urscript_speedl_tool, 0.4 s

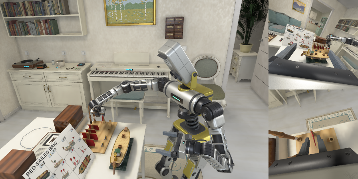R -314 846 1352, 10 80 59, 99 0 -17, 26. L 110 622 728, -91 7 41, 40 -13 91, 110. Base. Camera 1725, -2 42 91, 100 4 0

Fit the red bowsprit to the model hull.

speedl(in_tool([-0.007, -0.002, 0.055, 0.00, -0.03, 0.00]), a=5) # right
rq_move(195) # right
speedl(in_tool([0.000, 0.000, 0.000, 0.00, 0.00, 0.00]), a=5) # left
rq_move(0) # left
set_base([0.000, 0.000, 0.000])
